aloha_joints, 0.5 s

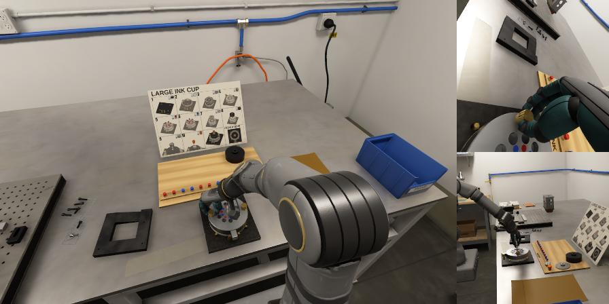R joints 6 6 4 129 56 36 -100, 416 81 73, 0 0 -100, 59 81 0, 11, tips 12 27 104, 20 52 105, 6 51 105. Torso joints 579. Base. Camera 21 136 660, 73 -21 -65, -27 -96 0
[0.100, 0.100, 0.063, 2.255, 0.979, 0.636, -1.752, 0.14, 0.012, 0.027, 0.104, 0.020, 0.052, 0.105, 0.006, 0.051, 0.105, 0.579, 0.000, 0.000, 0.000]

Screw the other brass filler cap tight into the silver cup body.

[0.046, -0.057, 0.174, 2.436, 0.790, 0.180, -0.940, 0.00, 0.014, 0.043, 0.099, 0.018, 0.042, 0.102, 0.005, 0.043, 0.101, 0.579, 0.000, 0.000, 0.000]
